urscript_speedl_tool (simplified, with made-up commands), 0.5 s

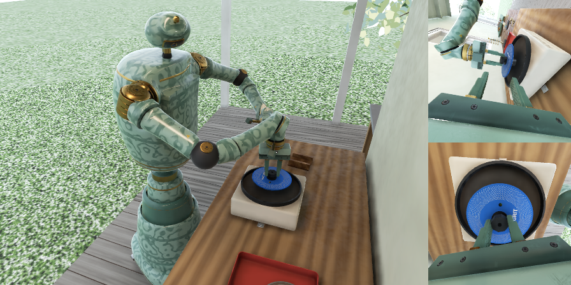R 221 682 957, 1 100 0, -100 1 9, 32. L 233 654 1151, -8 12 -99, 1 99 12, 48. Base. Camera 837, 0 50 87, 100 0 0

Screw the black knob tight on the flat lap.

right: speedl(in_tool([0.000, 0.001, 0.000, -0.01, 0.00, 1.96]), a=5)
right: rq_move(255)
left: speedl(in_tool([0.000, 0.000, 0.000, 0.00, 0.00, 0.00]), a=5)
left: rq_move(143)
set_base([0.000, 0.000, 0.000])
